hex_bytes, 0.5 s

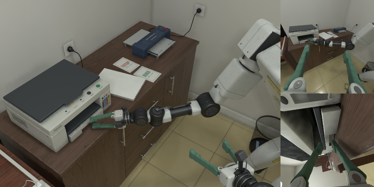R -230 1070 954, -99 17 -3, 17 99 1, 31. L 250 785 578, -38 28 88, 92 11 37, 124. Camera 1115, 1 67 74, 100 -1 0

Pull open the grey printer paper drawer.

81280B936800800800C0F800800800800800800000
